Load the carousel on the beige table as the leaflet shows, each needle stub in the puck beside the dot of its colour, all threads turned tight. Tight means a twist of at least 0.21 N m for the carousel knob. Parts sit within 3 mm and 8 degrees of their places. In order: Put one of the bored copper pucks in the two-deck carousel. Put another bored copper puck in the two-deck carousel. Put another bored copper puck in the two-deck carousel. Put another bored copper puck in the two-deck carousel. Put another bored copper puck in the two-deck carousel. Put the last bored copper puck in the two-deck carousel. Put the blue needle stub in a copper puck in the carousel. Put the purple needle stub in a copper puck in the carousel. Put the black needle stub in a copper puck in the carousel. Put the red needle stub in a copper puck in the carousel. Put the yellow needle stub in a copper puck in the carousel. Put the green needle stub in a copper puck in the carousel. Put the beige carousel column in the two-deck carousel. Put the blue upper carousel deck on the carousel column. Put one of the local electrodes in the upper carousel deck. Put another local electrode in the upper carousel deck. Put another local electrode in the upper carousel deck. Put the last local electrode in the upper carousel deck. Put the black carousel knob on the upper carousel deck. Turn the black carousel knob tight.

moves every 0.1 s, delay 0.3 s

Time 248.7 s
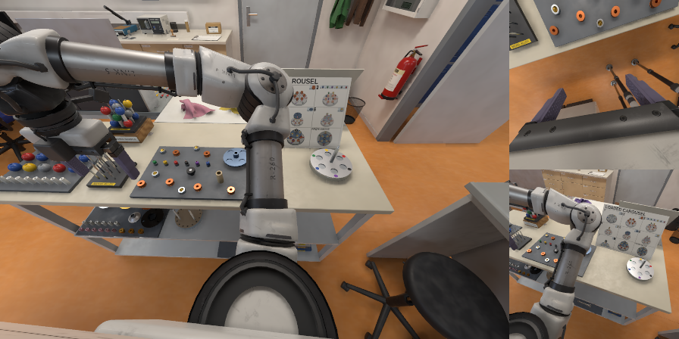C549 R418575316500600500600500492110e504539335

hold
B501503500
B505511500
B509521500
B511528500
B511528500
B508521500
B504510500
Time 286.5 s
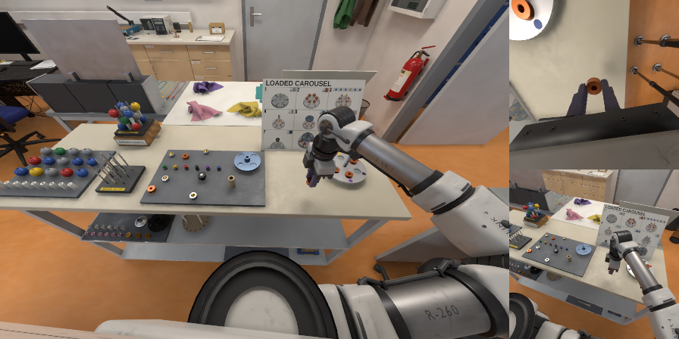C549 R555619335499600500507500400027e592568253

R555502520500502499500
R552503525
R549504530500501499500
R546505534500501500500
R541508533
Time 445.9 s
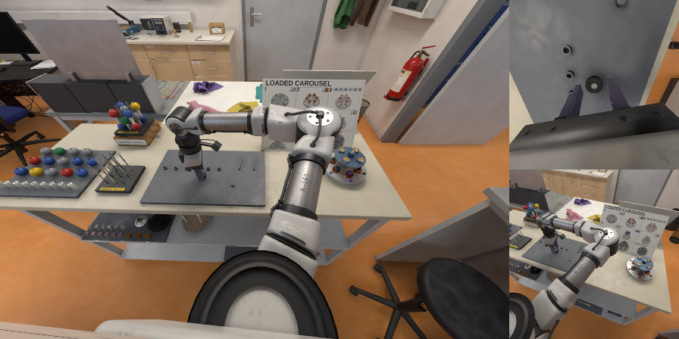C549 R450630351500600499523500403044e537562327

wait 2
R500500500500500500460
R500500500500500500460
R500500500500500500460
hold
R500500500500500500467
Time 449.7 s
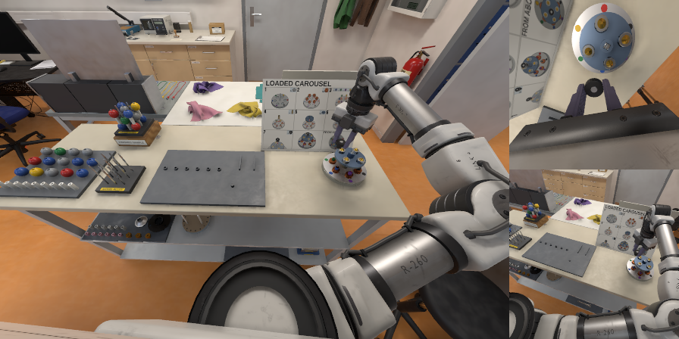C549 R582601364499600500566501425031e586562275

R510510502500497499500
hold
R500503500
R500500500
hold
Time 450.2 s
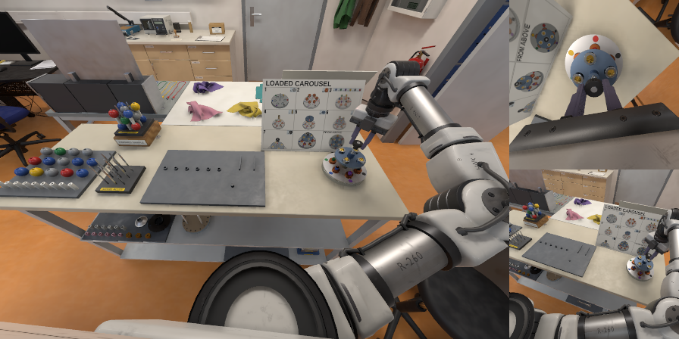C549 R593604365500600500571500429031e586563277

hold
R499502500
R499505500
R500508500
R500508500
R500507500
R500505500
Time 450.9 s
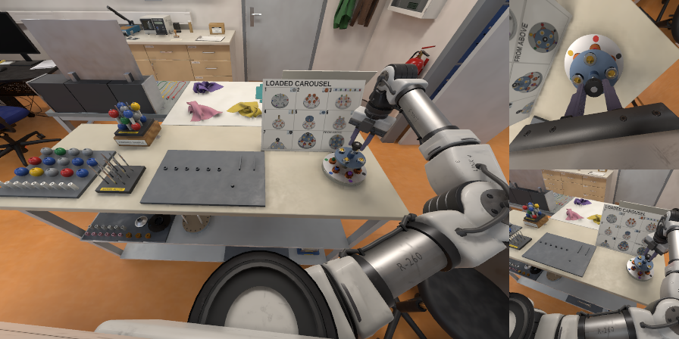C549 R593606365500600500571500429031e586564276

R500503500
hold
hold
R500501500500522500500
R500501500500545500500
R500501500500557500500
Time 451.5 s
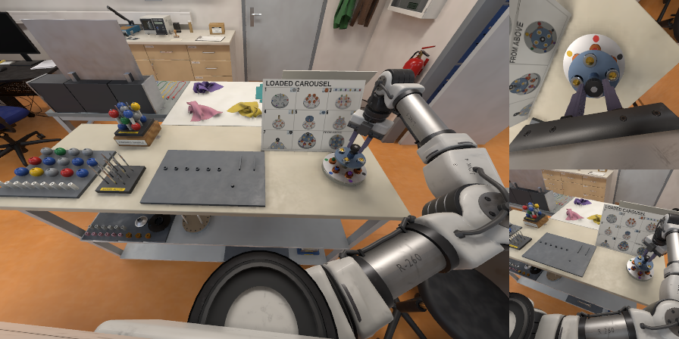C549 R593608365500600500571500429031e586565276

R500501500500558500500
R500501500500558500500
R500501500500558500500
R500501500500558500500
R500501500500558500500
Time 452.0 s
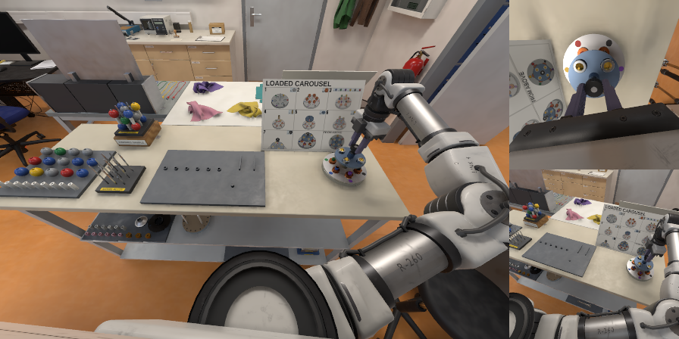C549 R593608365500600500497500400031e586564276

R500501500500558500500
R500501500500558500500
R500501500500558500500
R500501499500558500500
R500501499500557500500
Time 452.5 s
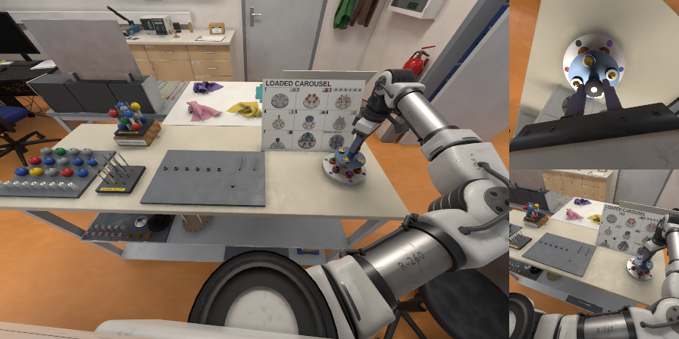C549 R593608365500600501413500450031e586561276

R500501499500557500500
R500501500500558500500
R500501500499558500500e498496500
R500501500500558500500
R500501500500558500500
